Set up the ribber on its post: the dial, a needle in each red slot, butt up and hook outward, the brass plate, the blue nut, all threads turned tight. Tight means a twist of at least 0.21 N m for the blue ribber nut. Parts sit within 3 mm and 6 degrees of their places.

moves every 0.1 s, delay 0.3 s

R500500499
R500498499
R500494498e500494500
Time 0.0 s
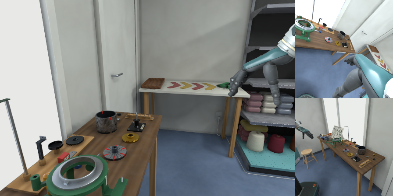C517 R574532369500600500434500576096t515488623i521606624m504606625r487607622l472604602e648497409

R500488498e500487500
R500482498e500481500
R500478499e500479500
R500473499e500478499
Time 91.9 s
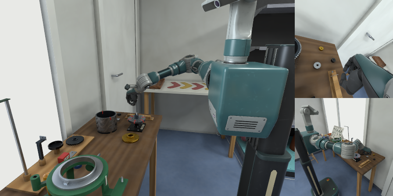C517 R474591518490599512434484574000t517537606i518558608m506543574r491540566l479539560e568524519

R501514504500490502500
R501505501
hold
hold
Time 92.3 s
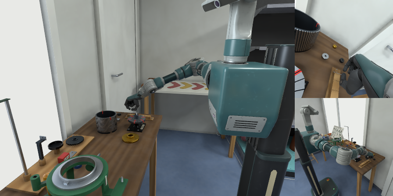C517 R473603522485599508410483540000t517537606i518558608m507543574r491540566l479539560e579529520

hold
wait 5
R498502496
R496505494499500499500
R494510492
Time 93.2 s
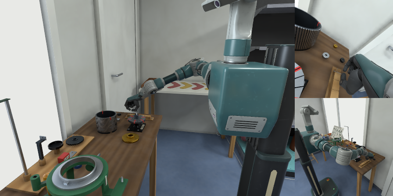C517 R473604522485599507410483539000t517537606i518558608m507543574r491540566l479539560e579529520

R494512492
R497511494
R500507497
hold
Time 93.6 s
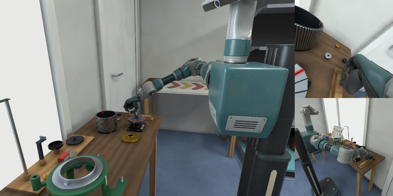C517 R471607520486599506409484539000t517537606i518558608m507543574r491540566l479539560e576529520

hold
hold
R500500499t500499501
hold
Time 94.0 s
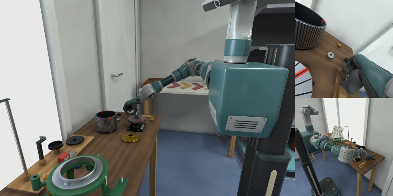C517 R471609519485599506409484539000t517538606i518558608m507543574r491540566l479539560e574529520

Rt501499501
hold
Rt501498501
Rt500501501i500497500
R501501499t500504500i501495500
hold
Ri501496500
R501501499t500499500i500499499
Rt500501499i500497498m500500498r500501498l500500498
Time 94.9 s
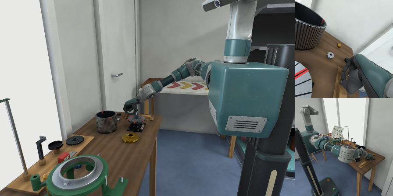C517 R471609519485599506409484539000t517540606i519554608m507543574r491540566l479539560e573529520

Rm500500497r500500497
Rm500500497l501500497
Rm500500497r500500497
R501499499m500500497r500500497l501501497
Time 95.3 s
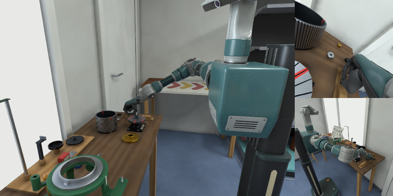C517 R470610520485599506409484539000t517540605i519553607m507543573r491540565l479539559e573529520

R501494499m500500497
R501486499m500500497r499501498e507502500
R500474498500503501500l500501499
R500467497500509500500
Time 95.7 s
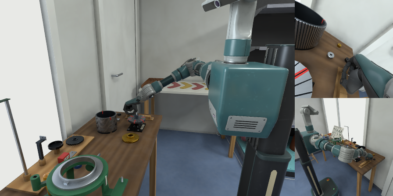C517 R471610520486599506409484539000t517540605i519553607m507543569r491540562l479539556e573529520

R501466494500522500500m500501499r500501498l500501499
R501471491500535499500
R500482489500545499500
R499493489500549499500
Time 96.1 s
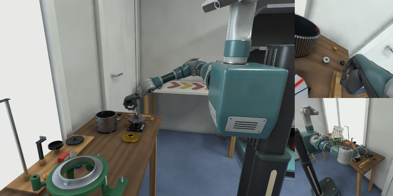C517 R471599519486599507413484548000t517540605i519553607m507544567r490541560l479541554e576529520

R500499489501551499500
R501500489501552499500
R501500489500552499500
R501500490500552499500
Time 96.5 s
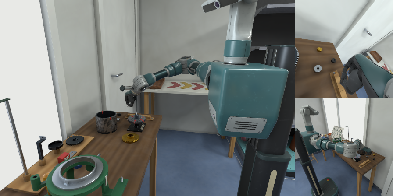C517 R471593516493599513459485590000t517540605i519553607m507544566r490541559l479541554e562526518

R501500490500551499500e451500474
R501501489500551499500e455487471
R501500490500551500500e457483469
R501498491500551500500e467496474
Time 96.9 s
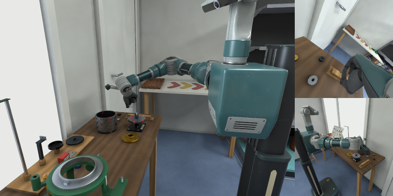C517 R471593512505599514530485594000t517540605i519553607m507544566r490541559l479541554e538526511

R501498491500551500500e475505478
R503500491500551500500e477505480
R503500490500551500500e482501482
R502499490500551500500e488504487
